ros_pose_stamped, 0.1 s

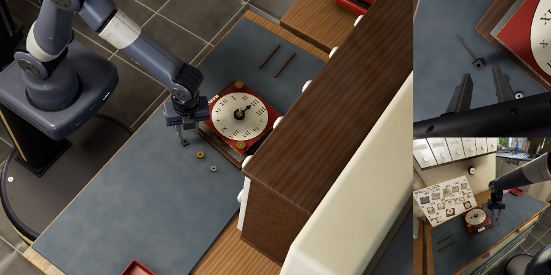R 480 85 79, 0 1 -100, 68 73 0, 32. Base. Camera 991 -561 1478, -28 41 -87, 81 59 1
pose: {position: {x: 0.4801, y: 0.0850, z: 0.0791}, orientation: {x: -0.366, y: -0.931, z: -0.002, w: 0.002}}
gripper: {position: 0.0317}
base: {forward: 0.0000, left: 0.0000, turn_left: 0.000}

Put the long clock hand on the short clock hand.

pose: {position: {x: 0.4766, y: 0.0795, z: 0.0525}, orientation: {x: -0.251, y: -0.968, z: -0.002, w: 0.000}}
